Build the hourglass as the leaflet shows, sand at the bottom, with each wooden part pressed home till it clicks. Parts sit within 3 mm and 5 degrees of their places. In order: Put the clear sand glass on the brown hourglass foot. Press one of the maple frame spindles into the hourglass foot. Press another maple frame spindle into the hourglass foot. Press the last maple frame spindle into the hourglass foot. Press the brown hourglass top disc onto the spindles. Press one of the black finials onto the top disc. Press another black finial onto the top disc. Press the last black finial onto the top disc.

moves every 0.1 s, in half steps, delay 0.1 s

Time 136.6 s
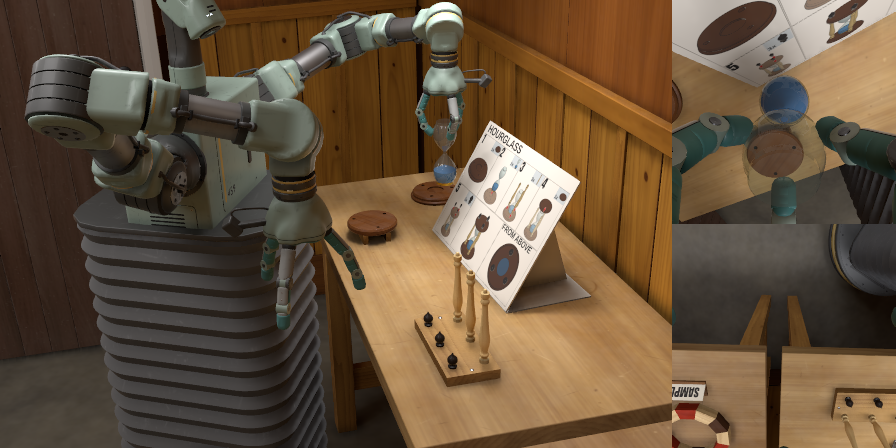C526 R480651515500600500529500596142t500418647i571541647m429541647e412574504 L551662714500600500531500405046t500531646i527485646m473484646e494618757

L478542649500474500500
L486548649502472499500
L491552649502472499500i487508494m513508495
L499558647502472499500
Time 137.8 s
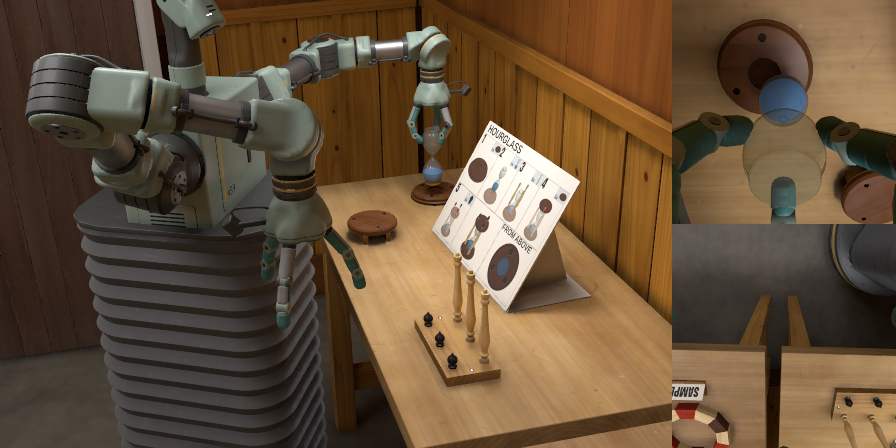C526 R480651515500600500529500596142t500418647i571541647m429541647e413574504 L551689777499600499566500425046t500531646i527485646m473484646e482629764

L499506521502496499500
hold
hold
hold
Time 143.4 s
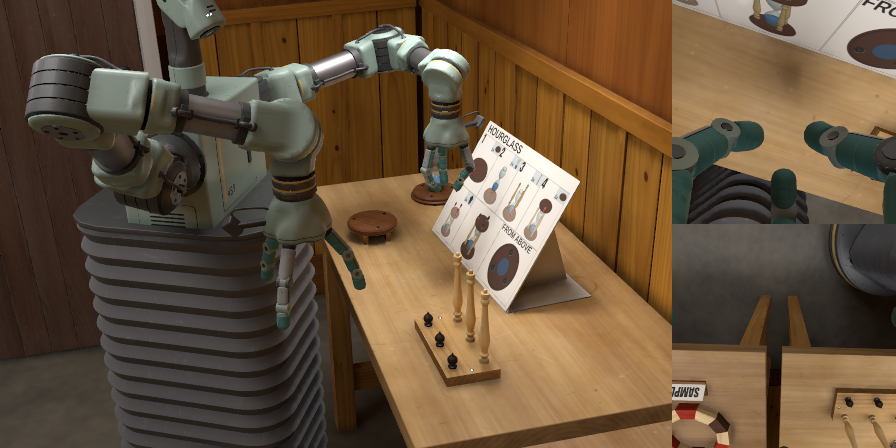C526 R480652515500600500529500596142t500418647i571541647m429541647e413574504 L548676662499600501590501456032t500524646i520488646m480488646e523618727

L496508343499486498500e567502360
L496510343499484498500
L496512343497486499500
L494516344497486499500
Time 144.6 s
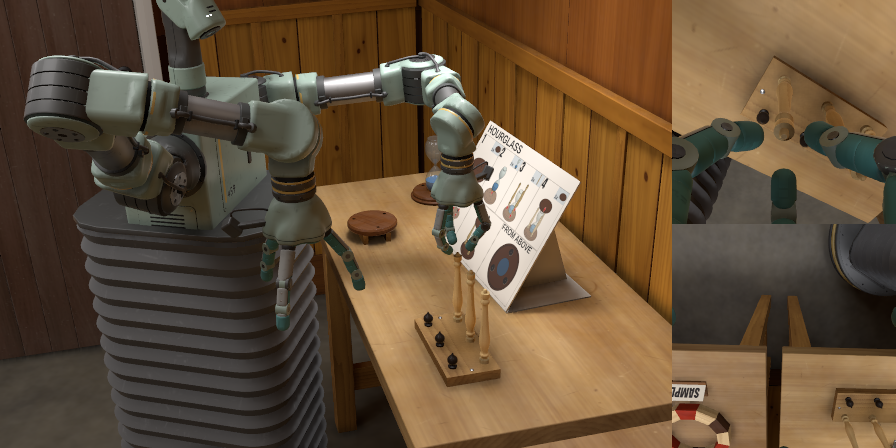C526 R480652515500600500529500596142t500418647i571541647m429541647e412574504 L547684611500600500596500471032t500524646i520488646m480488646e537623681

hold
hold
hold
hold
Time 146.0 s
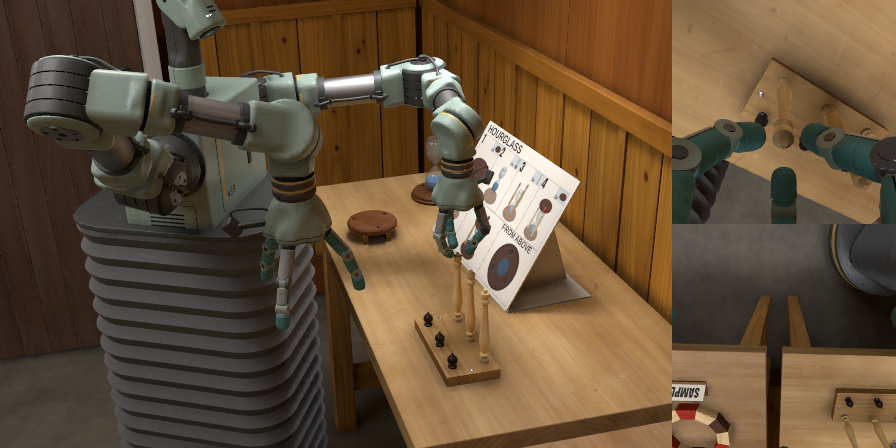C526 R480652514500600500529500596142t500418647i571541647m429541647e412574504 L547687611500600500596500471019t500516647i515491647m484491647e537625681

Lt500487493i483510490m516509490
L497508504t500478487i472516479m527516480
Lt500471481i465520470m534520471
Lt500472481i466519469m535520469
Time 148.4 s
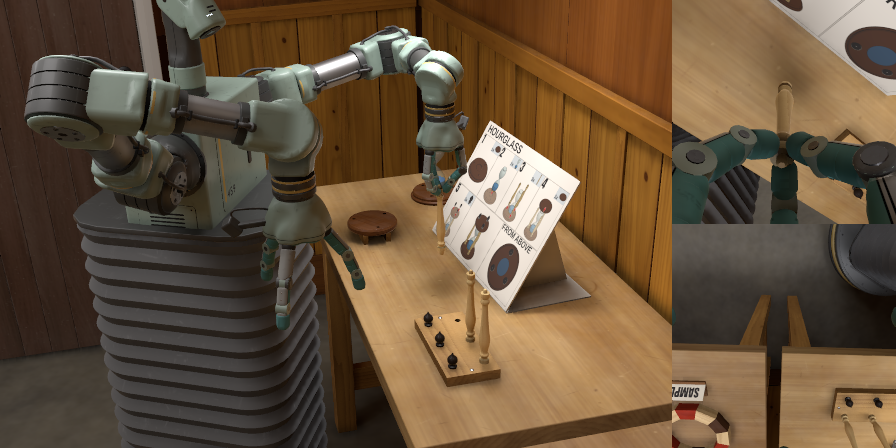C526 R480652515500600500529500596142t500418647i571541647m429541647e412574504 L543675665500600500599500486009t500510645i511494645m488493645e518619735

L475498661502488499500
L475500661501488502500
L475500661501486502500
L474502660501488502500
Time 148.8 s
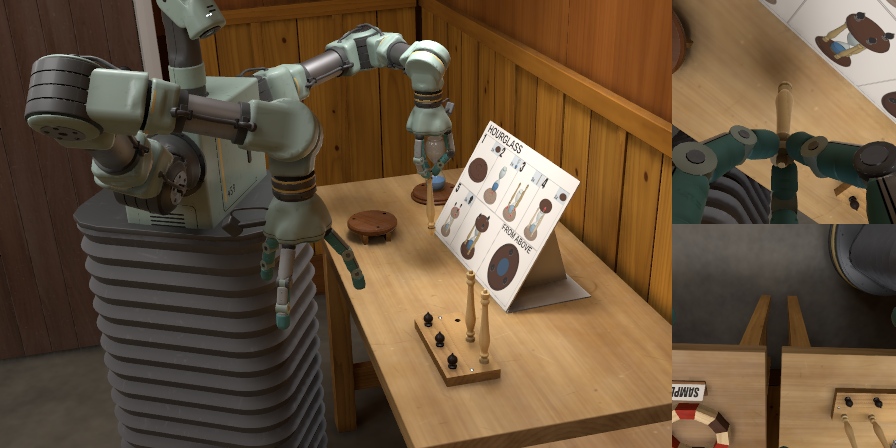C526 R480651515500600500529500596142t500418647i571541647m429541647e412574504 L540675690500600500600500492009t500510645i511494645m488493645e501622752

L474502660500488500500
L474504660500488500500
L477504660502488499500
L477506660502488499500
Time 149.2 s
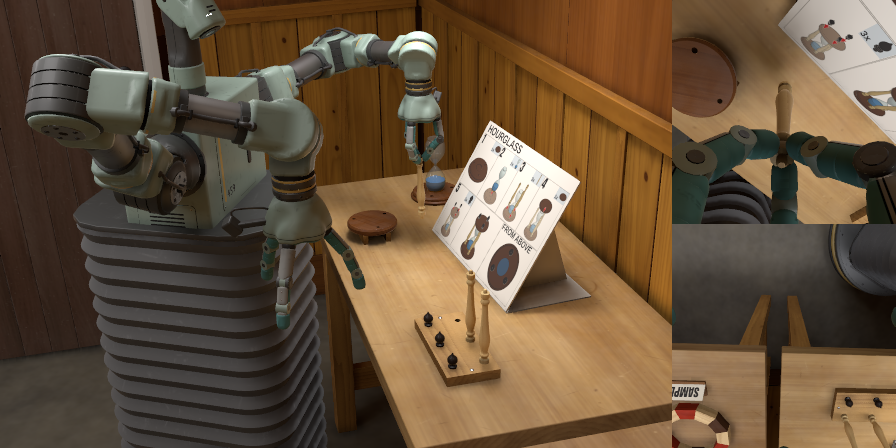C526 R480651515500600500529500596142t500418647i571541647m429541647e413574504 L537675714500600499600500499009t500510645i511494645m488493645e484627763

L481506660502488499500
L483506659500486500500
L486508660501486502500
L488510661503488501500e446518512
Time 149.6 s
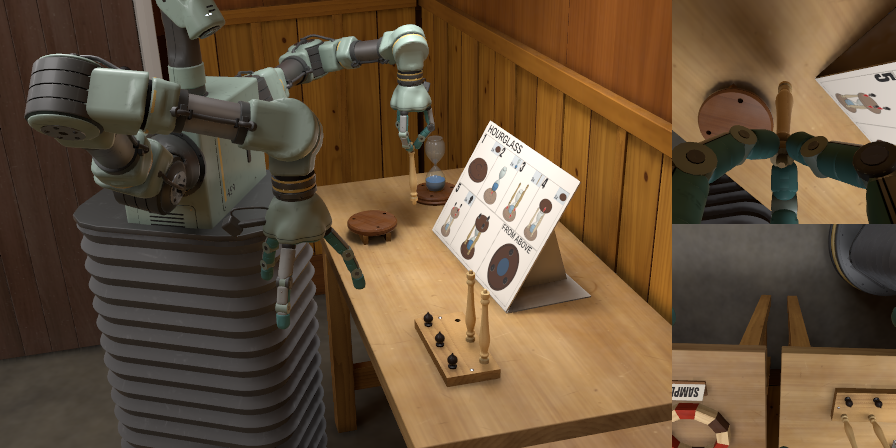C526 R480651515500600500529500596142t500418647i571541647m429541647e413574504 L534677738500600499600500505009t500510645i511494645m488493645e470631768

L493512661503488501500t499474482i465517469m537519468e462516508
L499514660502488499500
L509518657502488499500
L521520654502488499500
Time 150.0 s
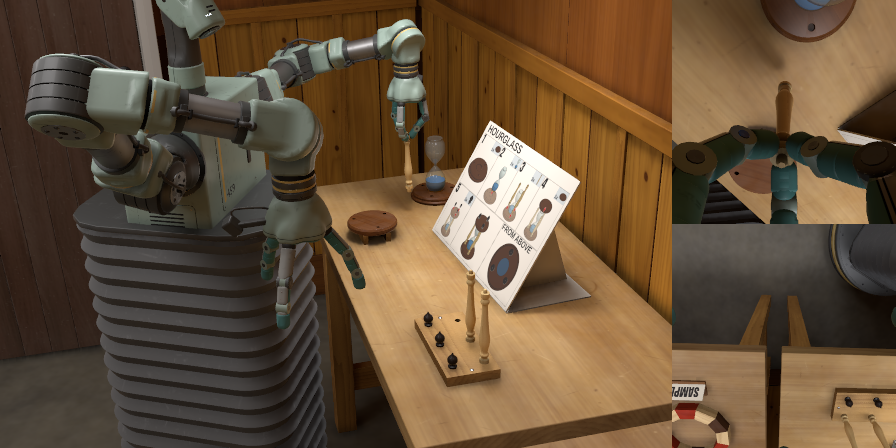C526 R480651515500600500529500596142t500418647i571541647m429541647e413574504 L534679763500600499599500512009t500510645i511494645m488493645e465633769

L537526643502488499500
L550528623502490499500
L553524590502492499500
L547518557504494498500
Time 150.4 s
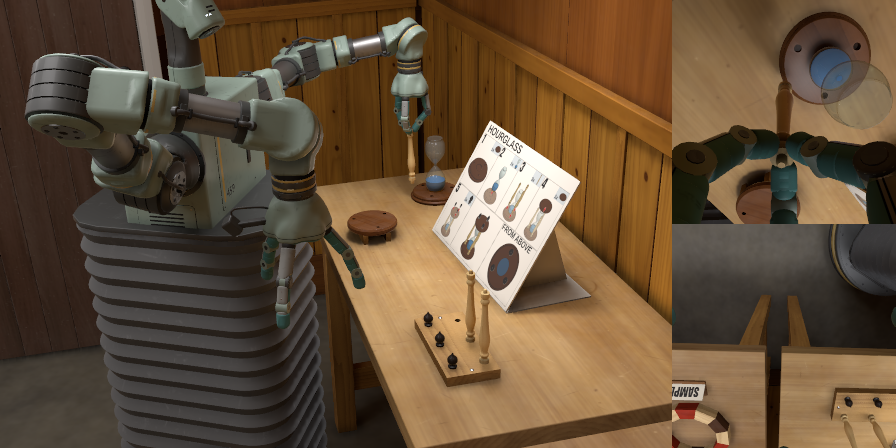C526 R480651515500600500529500596142t500418647i571541647m429541647e413574504 L539683784500600499598501518009t500510645i511494645m488493645e473631767

L533510528
hold
Lt499475483i464516470m537519467
hold
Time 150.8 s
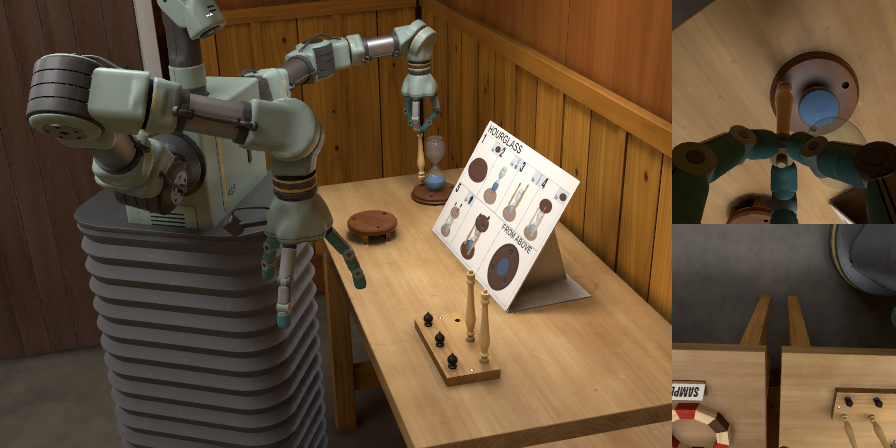C526 R480651515500600500529500596142t500418647i571541647m429541647e413574504 L545686790500600500598500520009t500510645i511494645m488493645e478630765

hold
hold
hold
hold
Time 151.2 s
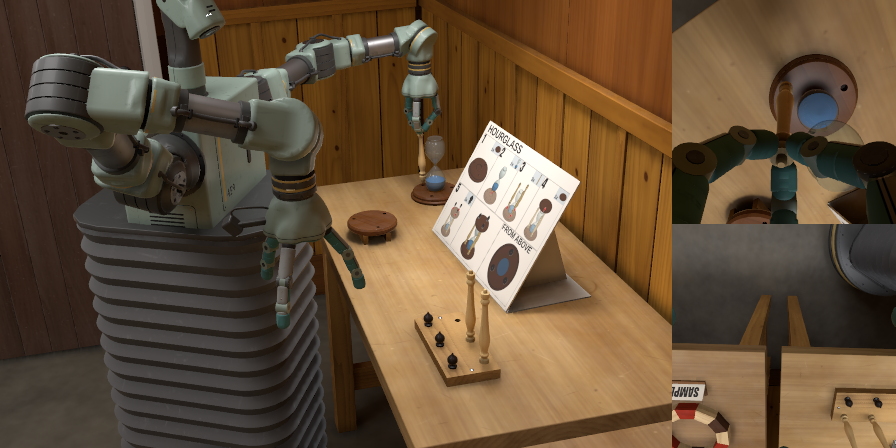C526 R480651515500600500529500596142t500418647i571541647m429541647e413574504 L545686790500600501598500520009t500510645i511493645m488493645e478630765

L496494497
L497494495
hold
L497496495
hold
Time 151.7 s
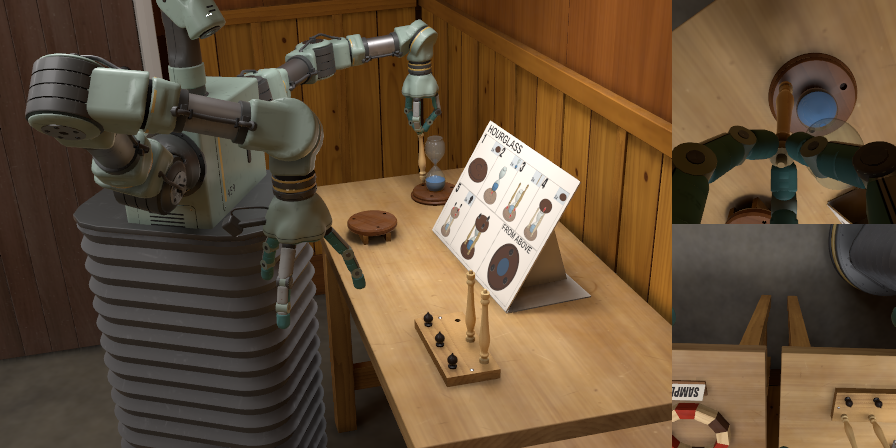C526 R480651515500600500529500596142t500418647i571541647m429541647e413574504 L545685789500600501598500520009t500510645i511493645m488493645e478630765

hold
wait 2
L495498496
L495502494
L495506494t499476484i464517469
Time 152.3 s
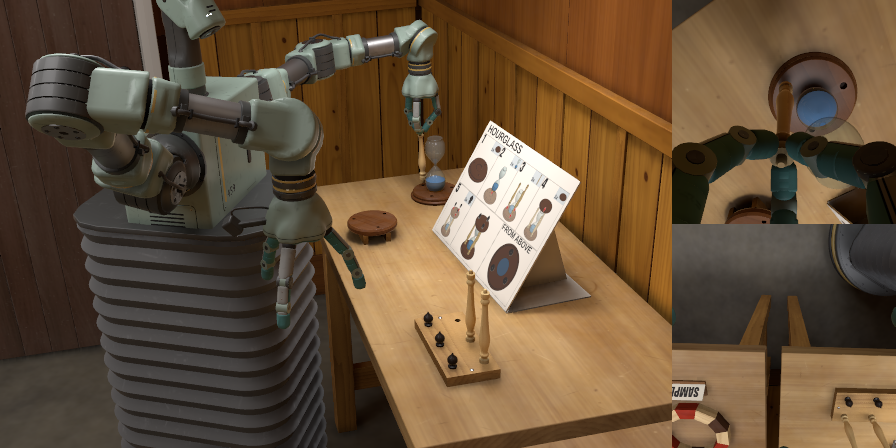C526 R480651515500600500529500596142t500418647i571541647m429541647e413574504 L545686789500600501598500520009t500510645i511493645m488493645e478630766

L495510496
L498512496498500501500
L500512500
L504510500498500505500
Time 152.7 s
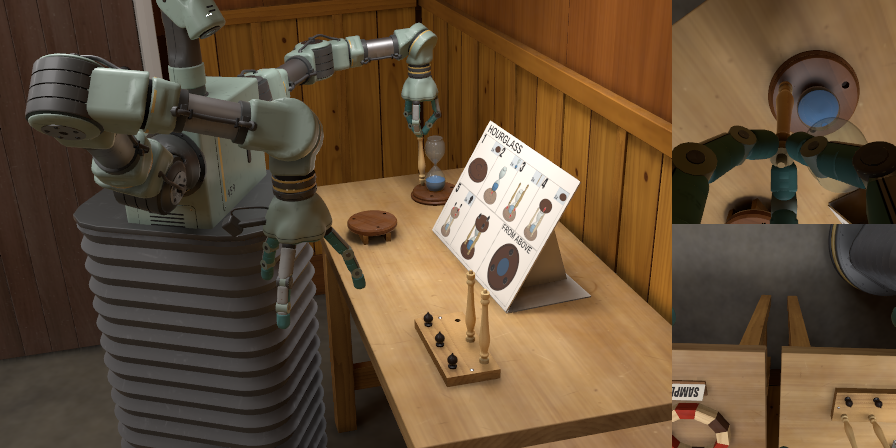C526 R480651515500600500529500596142t500418647i571541647m429541647e413574504 L545688789500600500598500520009t500510645i511494645m488493645e478630766

L505510502496500506500
L505508502
L503510501
L500510500
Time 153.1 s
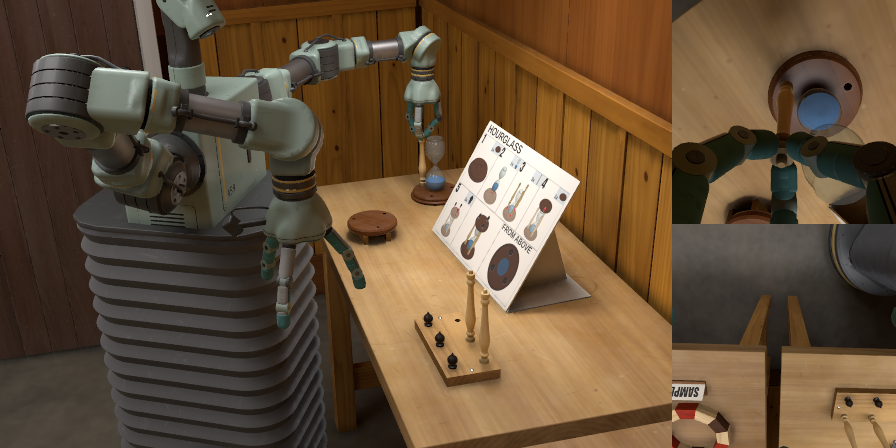C526 R480651515500600500529500596142t500418647i571541647m429541647e413574504 L546690789497600498598503520009t500510645i511494645m488493645e481630764

L497512499
L497516499
L498520501t499476484i464516469m537518468
L498520501501500502500t499476484
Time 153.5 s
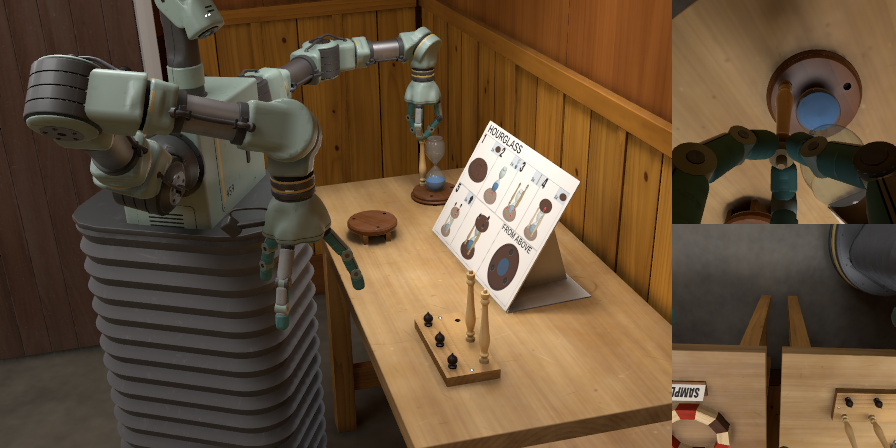C526 R480652514500600500529500596142t500418647i571541647m429541647e413574504 L546690789498600499598502520009t500510644i511493645m488493645e482630764

L498498501t500474481i466520469m535520469
hold
L498498501500500500500
hold
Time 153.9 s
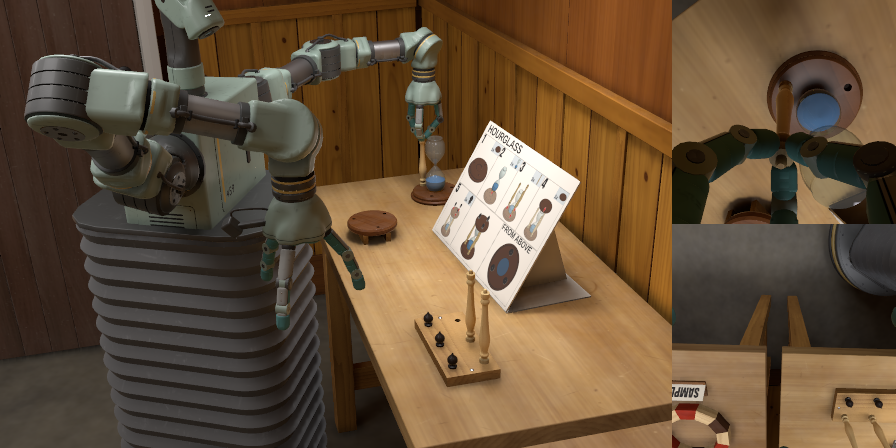C526 R480652515500600500529500596142t500418647i571541647m429541647e413574504 L546690789497600499598503520008t500510644i511494645m488493645e482630764

L496498500
hold
L496498500500500500500t500486492i480510487m520512487
L496494500t500499500i499500500m501500500
Lt500501500i501499500m499499500
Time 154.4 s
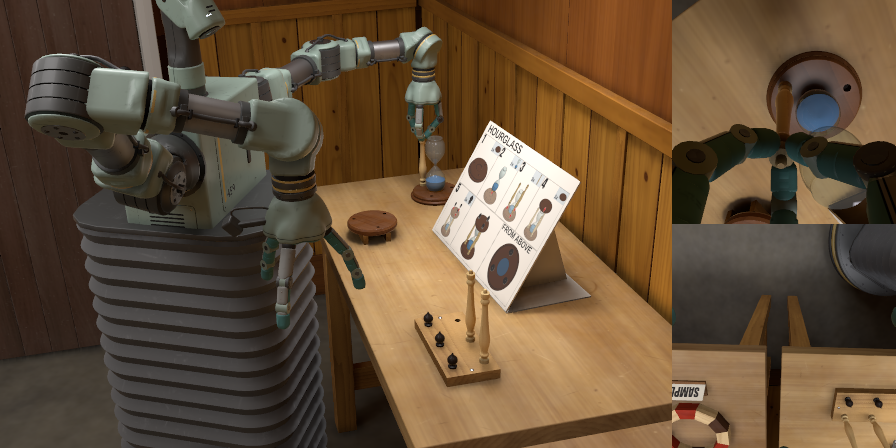C526 R480651515500600500529500596142t500418647i571541647m429541647e413574504 L546690789497600499598503520009t500510644i511495645m487493645e482630764

L497494499t500502500i502499500m498499500
L497490499t500500499i499500499m501500499
L497478499t500500499i500500499m500500499
L497464495t500508500i506496500m494496500
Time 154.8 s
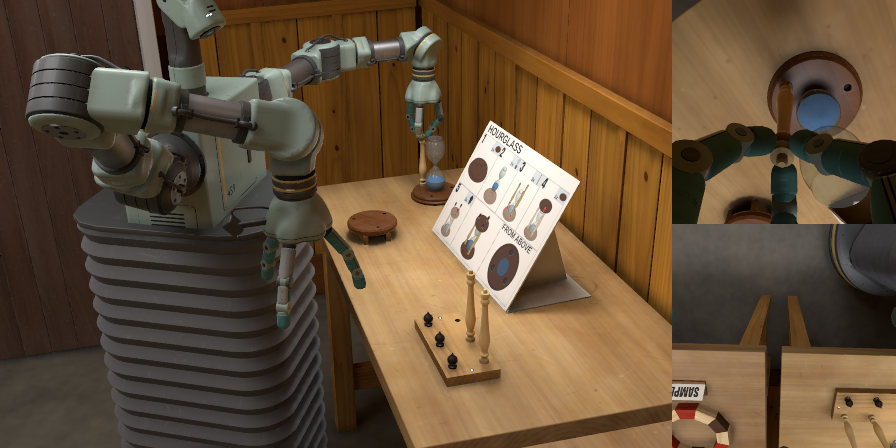C526 R480651515500600500529500596142t500418647i571541647m429541647e413574504 L546689789497600499598503520014t500513645i513493645m485491646e482630764

L497454490t500512501i507495501m492495501
L498452470t500510502m494497501
L501456441500502500500t500504501m498499501
L503460409
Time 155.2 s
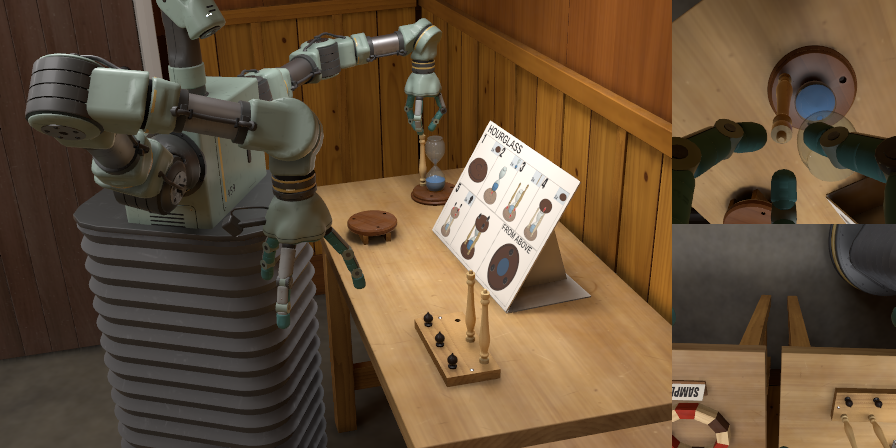C526 R480651515500600500529500596142t500418647i571541647m429541647e413574504 L546683786497600499598503520031t500524646i520489646m479488646e481629764

L505464378i501499500
L505466360500502500500
L504468350
L505470347500504500500
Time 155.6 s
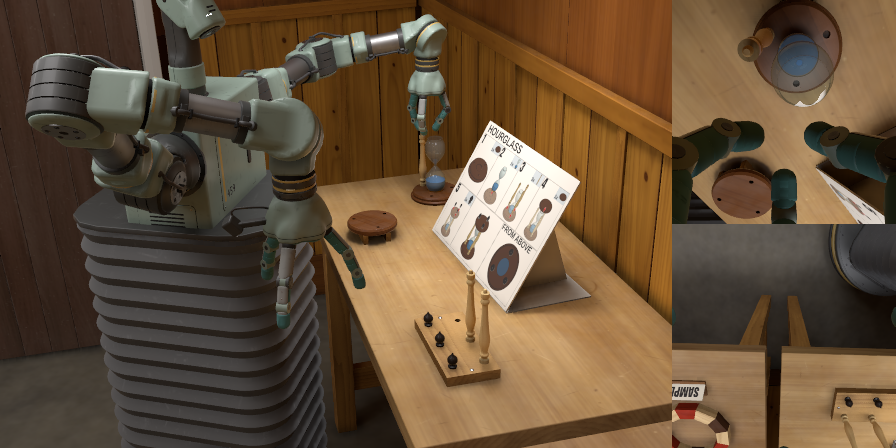C526 R480651515500600500529500596142t500418647i571541647m429541647e413574504 L547678767497600499598503519032t500524646i520488646m479488647e479629765

L504472345
L504472345499504498500
L502474346
L502474346
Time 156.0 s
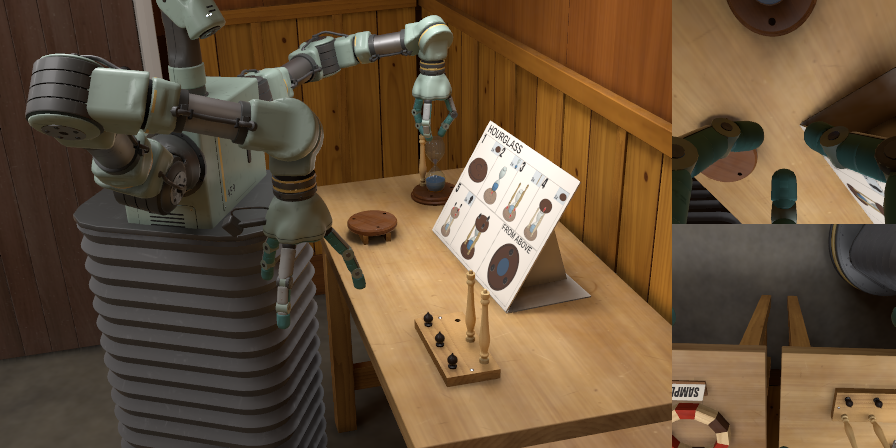C526 R480651515500600500529500596142t500418647i571541647m429541647e413574504 L548674744498600500598502517032t500524646i520488646m479488647e483628764

L502474346500502500500e560478467
L501476344500504500500
L502476346
L499478345
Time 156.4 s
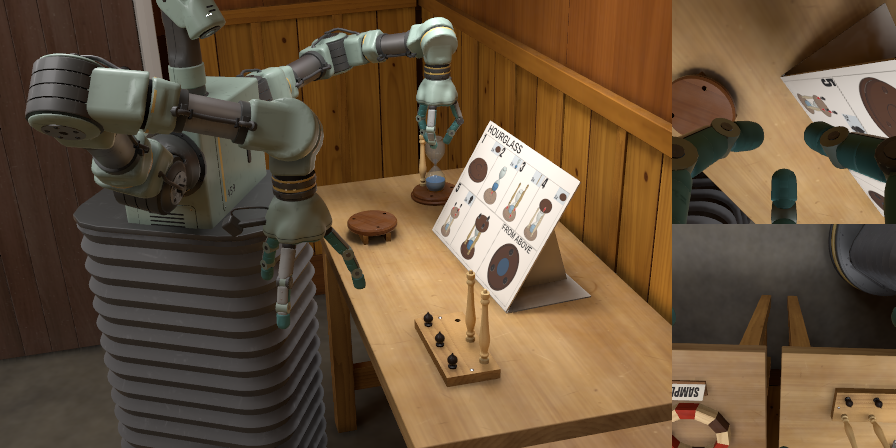C526 R480651515500600500529500596142t500418647i571541647m429541647e413574504 L549671720498600500599502516032t500524646i520488646m479488647e492625759

L499480345497504499500
L497484346
L497486346
L497490346500502500500
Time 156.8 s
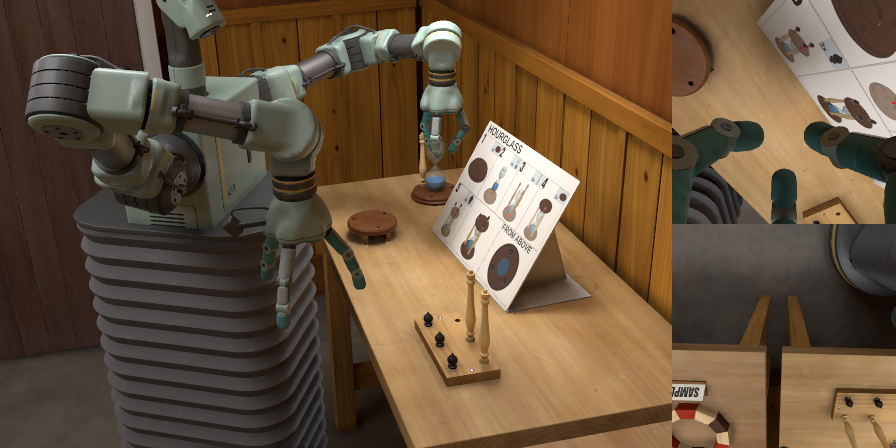C526 R480651515500600500529500596142t500418647i571541647m429541647e413574504 L549669697498600500599502514032t500524646i520488646m479488647e505622750

L496494344500504500500
L496500344
L496502344499504498500
L496506344
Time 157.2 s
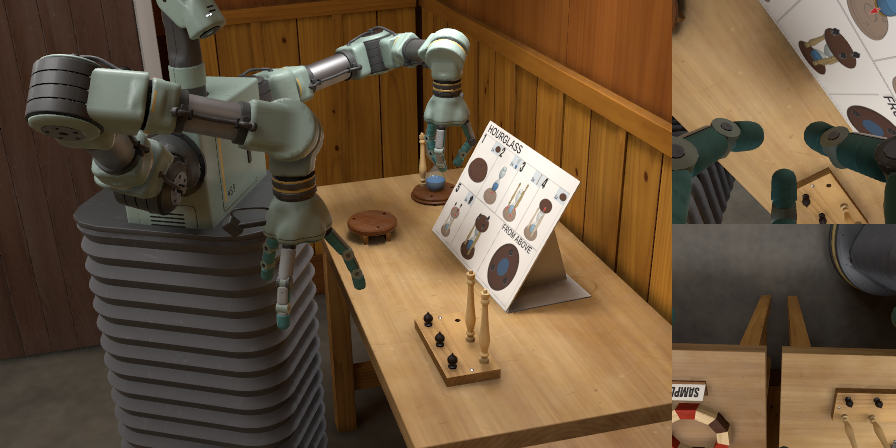C526 R480652515500600500529500596142t500418647i571541647m429541647e413574504 L549668674498600500599502513032t500524646i520488646m479488647e518621735

L497510346
L497514346499502498500
L498518348
L500518347499504498500
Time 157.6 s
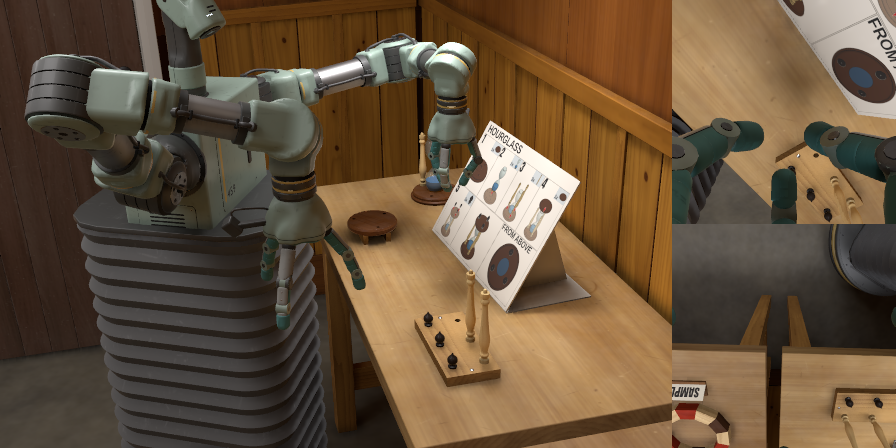C526 R480652515500600500529500596142t500418647i571541647m429541647e412574504 L549671650499600500599501511032t500524646i520488646m479488647e529622717

L500522347
L501522349499504498500
L501524349
L502526351499504498500
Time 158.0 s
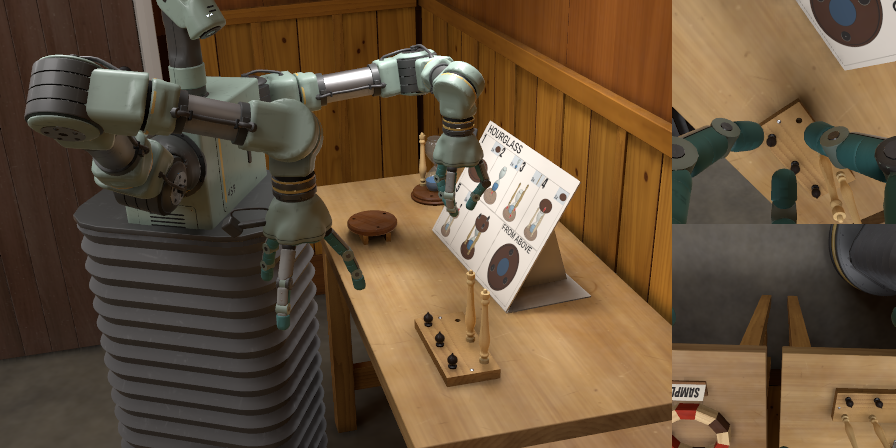C526 R480652514500600500529500596142t500418647i571541647m429541647e412574504 L550674627499600500600501510032t500524646i520488646m479488647e536624695

L502528351
L502530355
L502532364499502498500
L502532386
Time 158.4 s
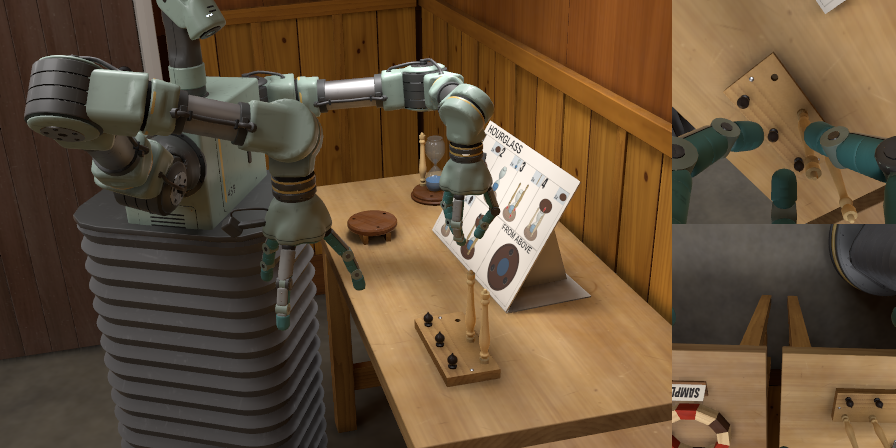C526 R480652514500600500529500596142t500418647i571541647m429541647e412574504 L550679604500600501600500508032t500524646i520488646m479488647e537626673

L503528418499502498500
L501520450
hold
hold
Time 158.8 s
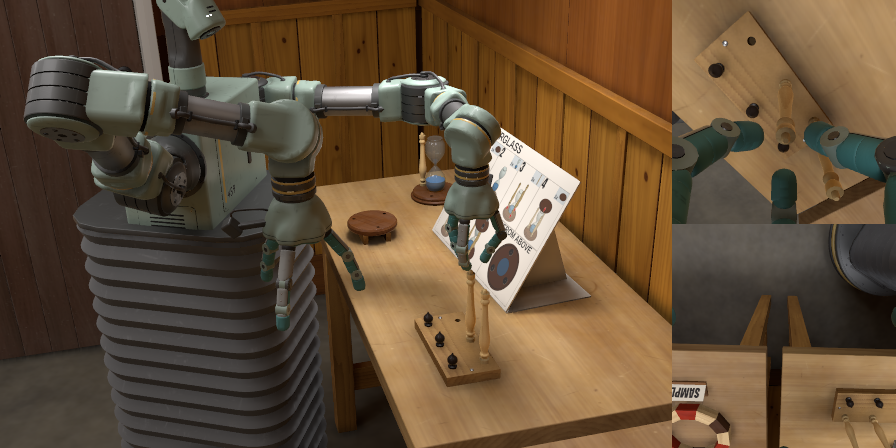C526 R480652514500600500529500596142t500418647i571541647m429541647e412573504 L551683593500600501600500508032t500524646i520488646m479488647e536628662

hold
hold
hold
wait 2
L498498505
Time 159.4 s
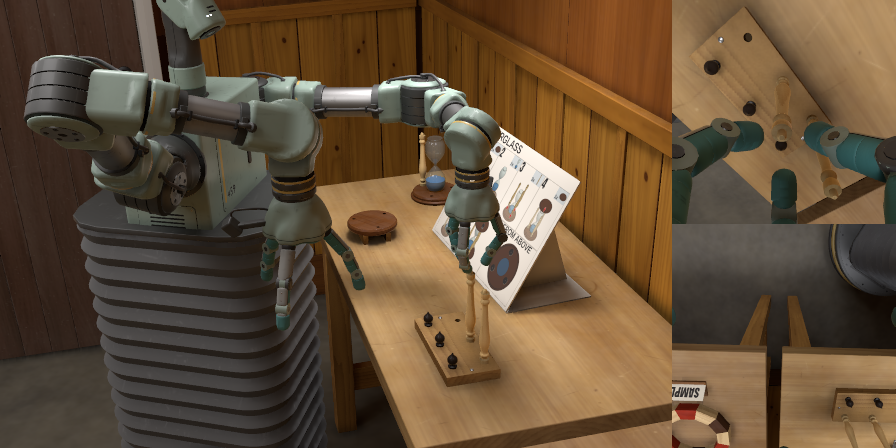C526 R480652514500600500529500596142t500418647i571541647m429541647e412574504 L551683593500600500600500508032t500524646i520488646m479488647e536628662

L497498508
hold
hold
hold
hold
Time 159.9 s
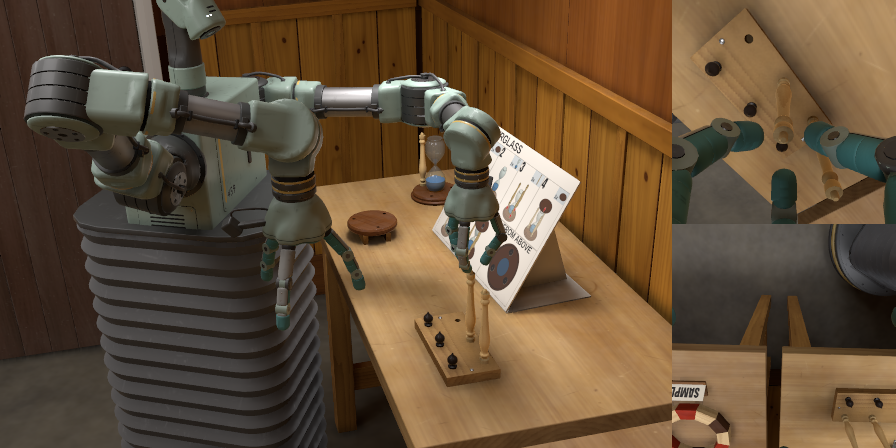C526 R480652514500600500529500596142t500418647i571541647m429541647e412574504 L551683593500600500600500508032t500524646i520488646m479488647e536628662

L499512503
L497526504t500497500i497502500m504502500
L496538502t500489500i490506500m510506500
L496540502m510506500
L496530502t500497500i498501499m502501499
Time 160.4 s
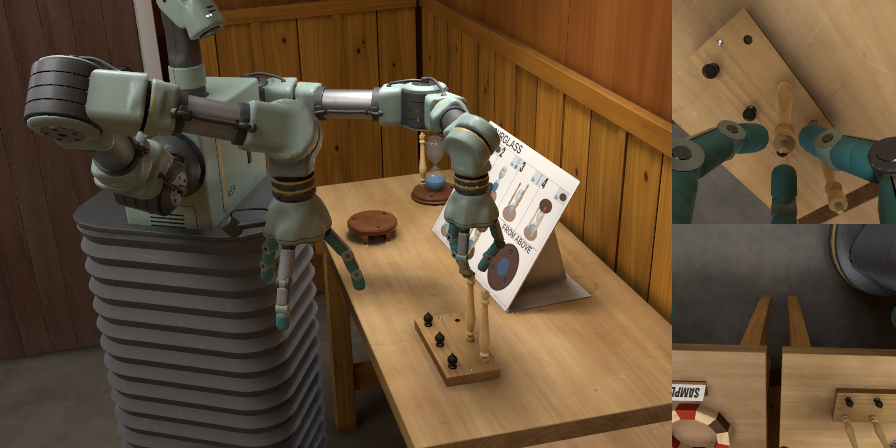C526 R480652514500600500529500596142t500418647i571541647m429541647e412574504 L551688593500600500600500508016t500515646i514492647m486492647e536632662

Lt500492497i489506494m512507494
Lt500481489i476514483m525514482
Lt500471481i466520471m535520470
Lt500471480i466520470m534520469
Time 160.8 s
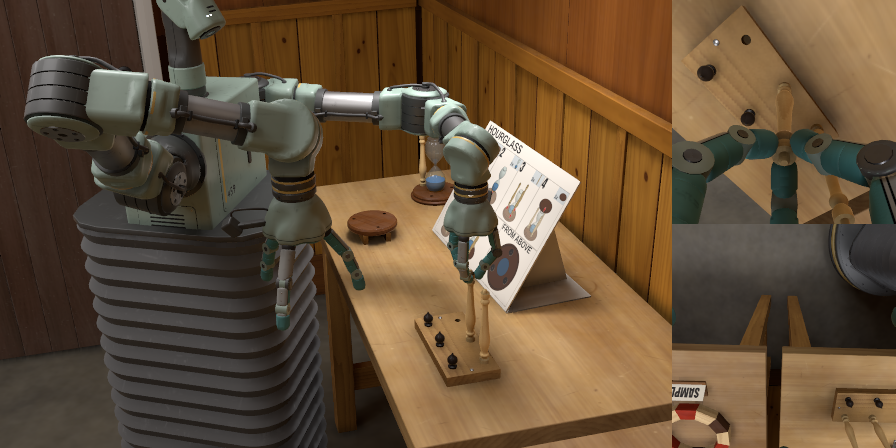C526 R480652514500600500529500596142t500418647i571541647m429541647e412574504 L550690593500600500600500508009t500513645i511494644m489494645e536633662

L499498503t500472481
Li467519471m534519470
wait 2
L499486503
L497474504
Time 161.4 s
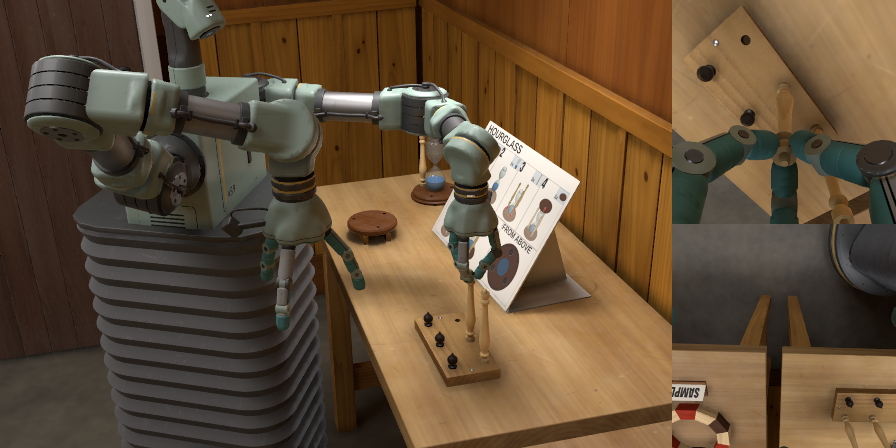C526 R480652514500600500529500596142t500418647i571541647m429541647e412574504 L551690593500600500600500508009t500513645i511494644m489494645e536633662

L497460508
L493454517
L486454543
L478456572
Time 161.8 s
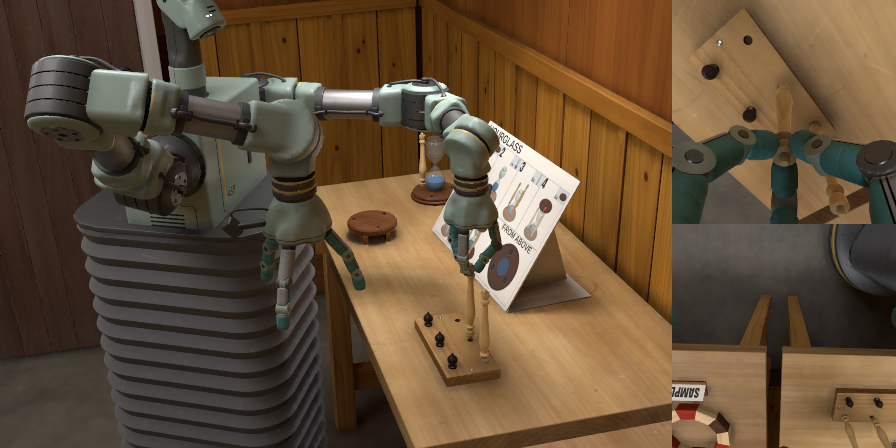C526 R480652514500600500529500596142t500418647i571541647m429541647e412574504 L550685594500600500600500508009t500513645i511494644m489494645e536629664

L471458605500498500500
L467460629
L466462643
L467466650501498502500e492496641
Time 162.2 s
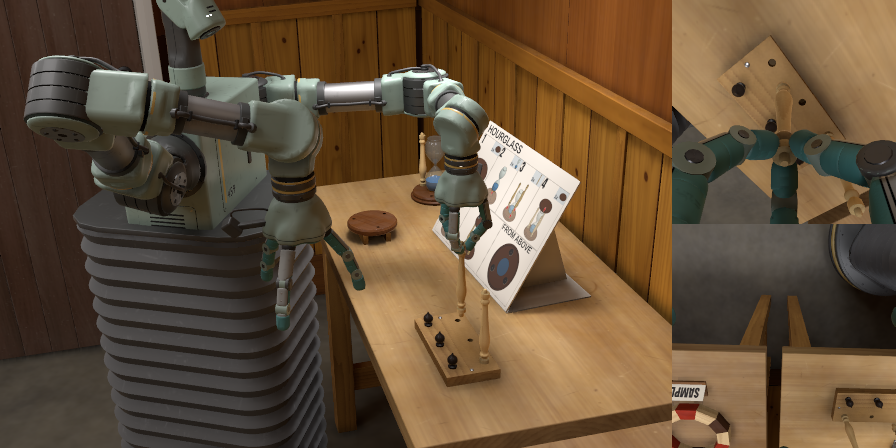C526 R480652514500600501529500596142t500418647i571541647m429541647e412574504 L547679609501600500600499508009t500513645i511494644m489494645e537626682

L468470652501496502500e483496642
L472472651
L476474654
L478474655501498502500
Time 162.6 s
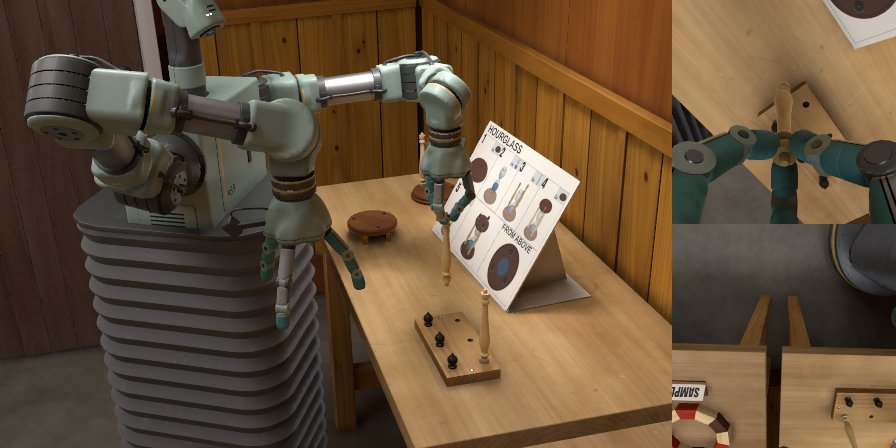C526 R480652514500600500529500596142t500418647i571541647m429541647e412574504 L542675631500600500600500510009t500513645i511494644m489494645e534625704

L481476656500496500500
L483478655
L487480655
L492482655501498502500
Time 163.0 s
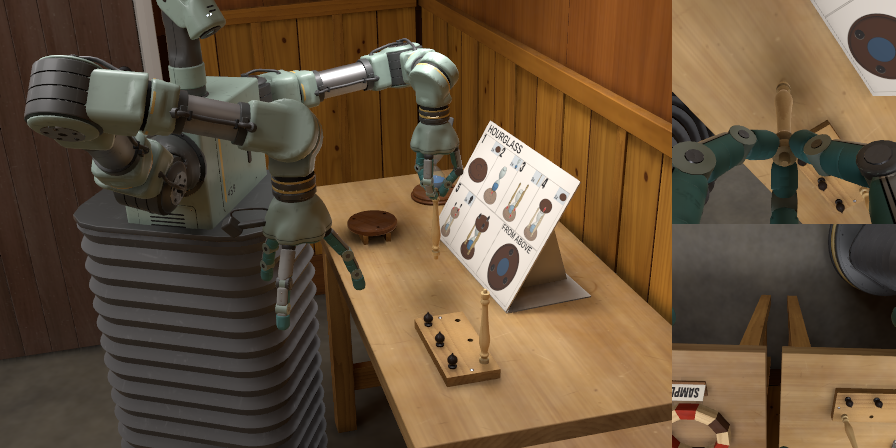C526 R480652515500600500529500596142t500418647i571541647m429541647e412574504 L540672655501600500599499511009t500513645i511494644m489494645e525623726

L495484656501498502500
L499486656501496502500
L504488656
L508488656
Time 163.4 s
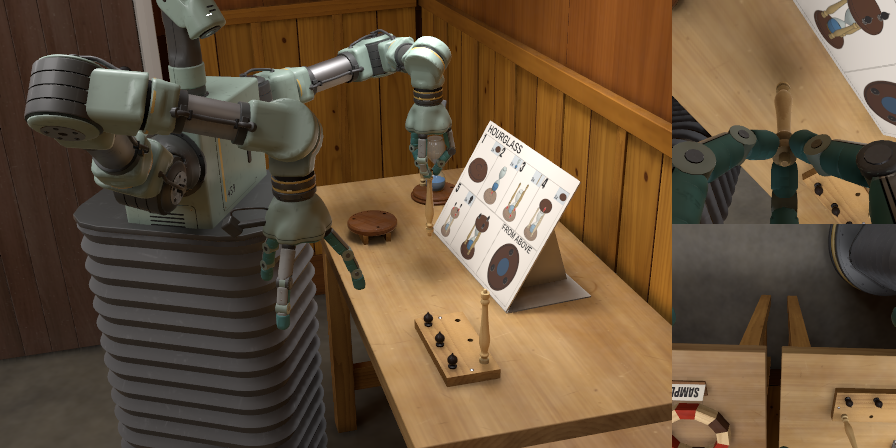C526 R480652515500600500529500596142t500418647i571541647m429541647e412574504 L540670678500600500599500513009t500513645i511494644m489494645e511623744

L512492654502498499500
L514494655502498499500
L521498654502496499500
L525500654
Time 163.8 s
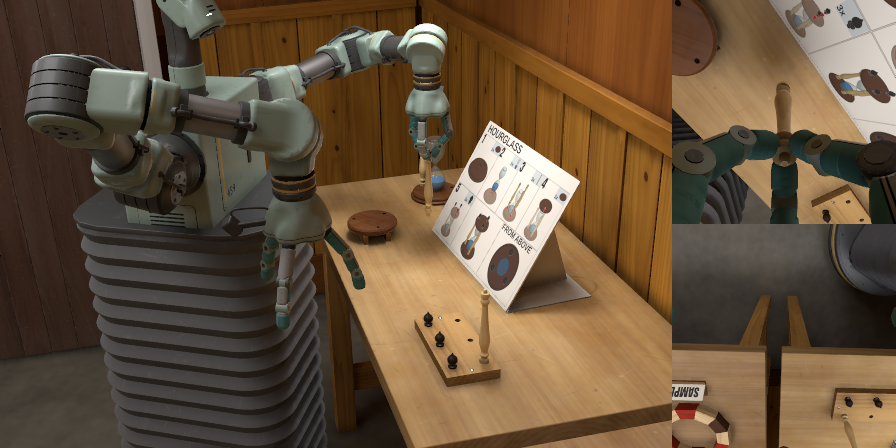C526 R480651515500600500529500596142t500418647i571541647m429541647e413574504 L542669702500600500599500514009t500513645i511494644m489494645e496624756

L532504650500496500500
L537506650
L542510647
L546514647502498499500
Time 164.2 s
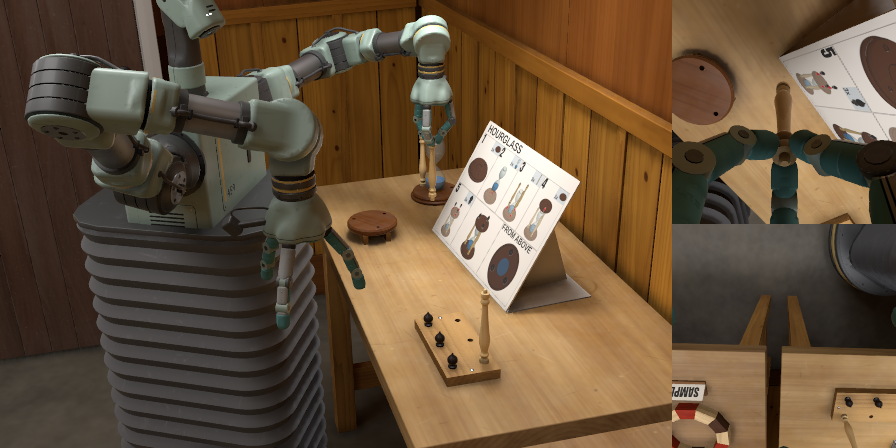C526 R480651515500600500529500596142t500418647i571541647m429541647e413574504 L547669724500600499599500516009t500513645i511494644m489494645e488626761

L551520643502498499500
L554524641502496499500
L560530638
L561534635
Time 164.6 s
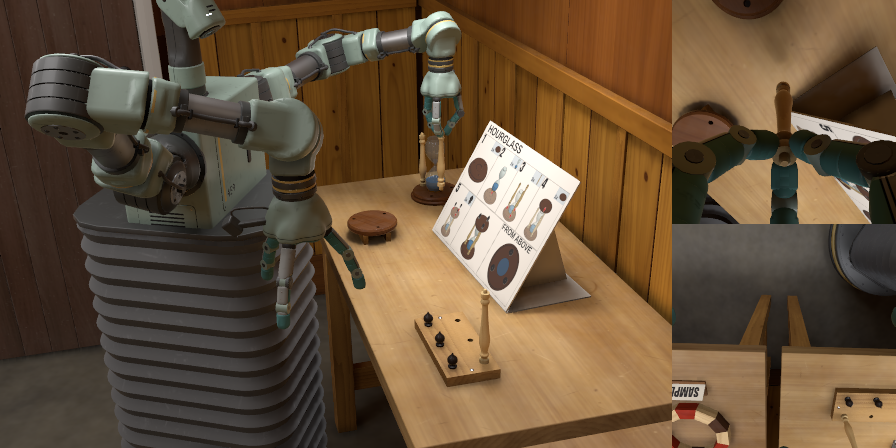C526 R480651515500600500529500596142t500418647i571541647m429541647e413574504 L555673746499600499598501517009t500513645i511494644m489494645e488627761

L558540634502498499500
L551544634
L535546628504496498500
L518544619
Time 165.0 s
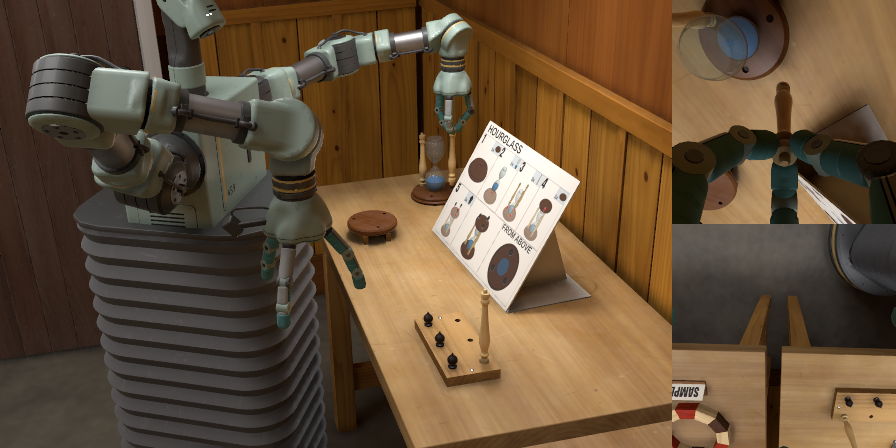C526 R480651515500600500529500596142t500418647i571541647m429541647e413574504 L564679767499600499598501518009t500513645i511494644m489494645e496627756

L501536594
L492524567
L491510539
hold
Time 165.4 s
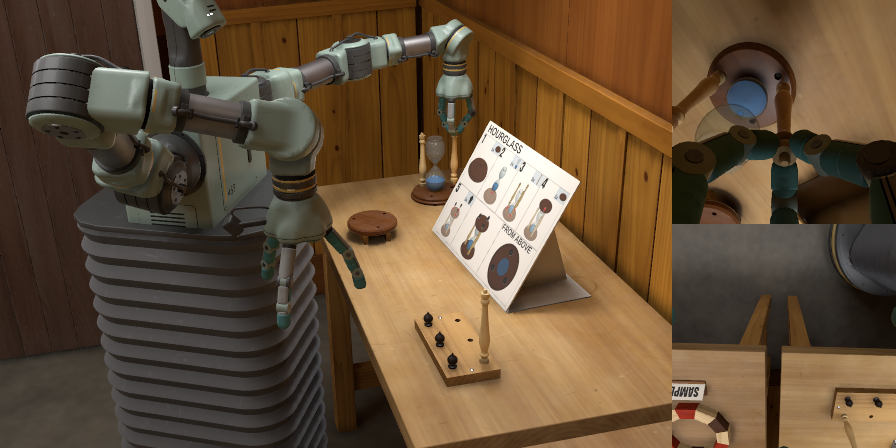C526 R480651515500600500529500596142t500418647i571541647m429541647e413574504 L565685782500600500598500520009t500513645i511494644m489494645e501628753

hold
hold
Lt500472480i468520472
hold
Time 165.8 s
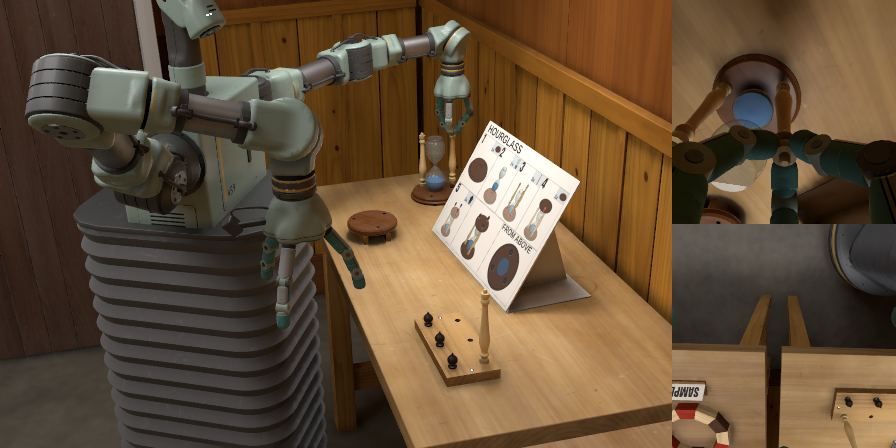C526 R480651515500600500529500596142t500418647i571541647m429541647e413574504 L565686783500600500598500520009t500513645i511494644m489494645e501628753

hold
hold
L495496496
L495496494
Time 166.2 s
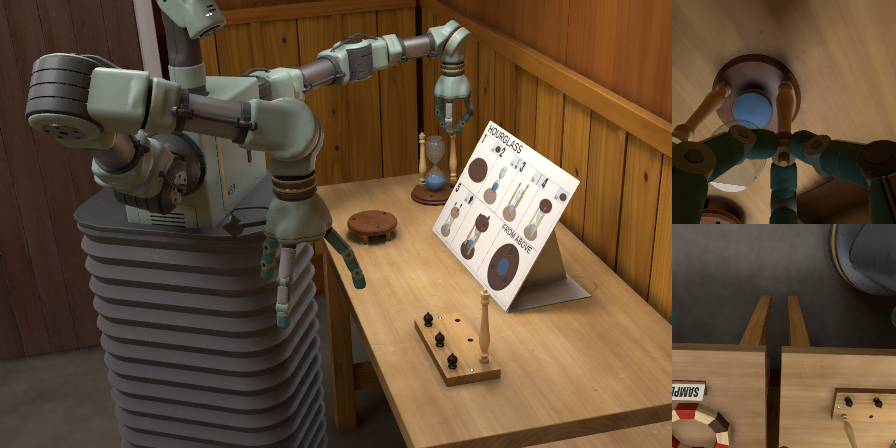C526 R480651515500600500529500596142t500418647i571541647m429541647e413574504 L565686783500600501598500520009t500512645i511494645m490494645e501628753

hold
hold
L496496497
hold
hold
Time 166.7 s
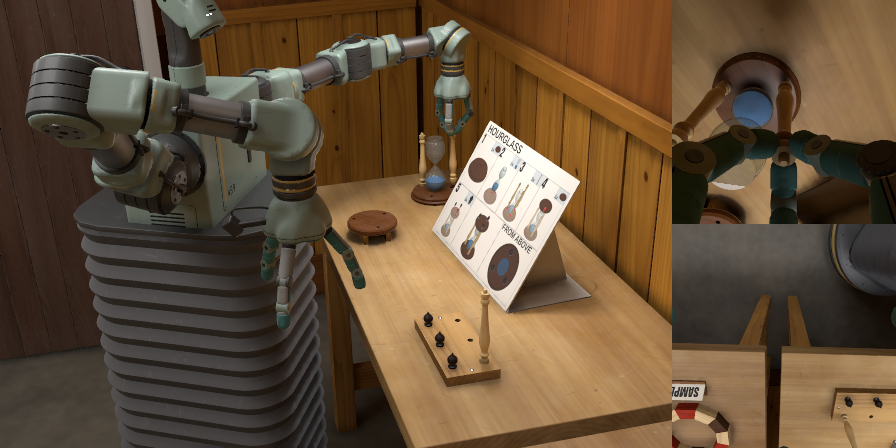C526 R480651515500600500529500596142t500418647i571541647m429541647e413574504 L565686783500600500598500520009t500512645i511494645m490494645e500628753

L496496497
L493500495
L490502494
L490506494
L493508495
L495512496
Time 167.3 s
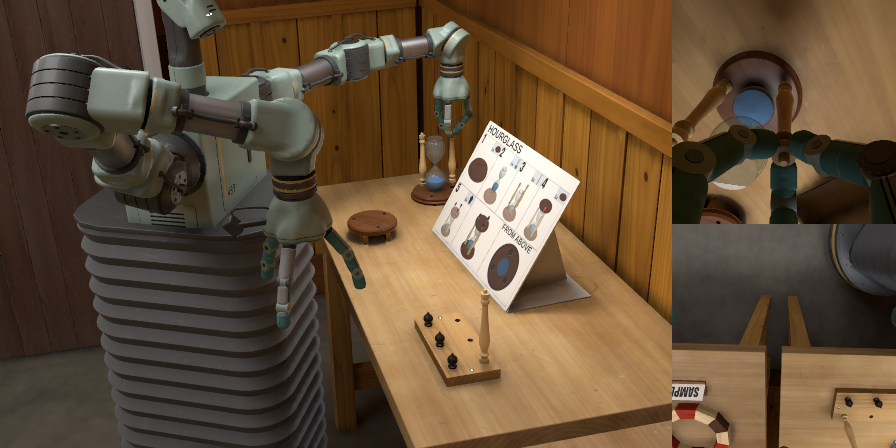C526 R480651515500600500529500596142t500418647i571541647m429541647e413574504 L564687782500600501598500520009t500512645i511494645m490494645e499629755

L496512497
L499512498498500501500
L500512500
L499512498
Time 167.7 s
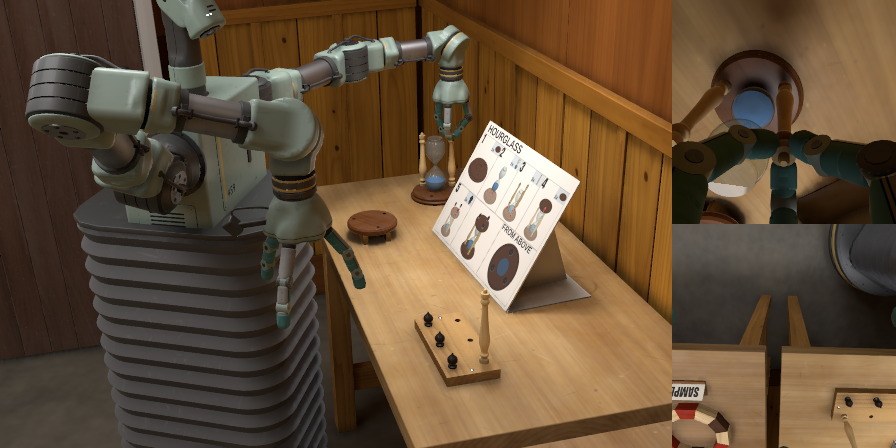C526 R480651515500600500529500596142t500418647i571541647m429541647e413574504 L564689782500600500598500520009t500512645i511494645m490494645e499630754

L499512498
L497512499
L497514499
L497518499
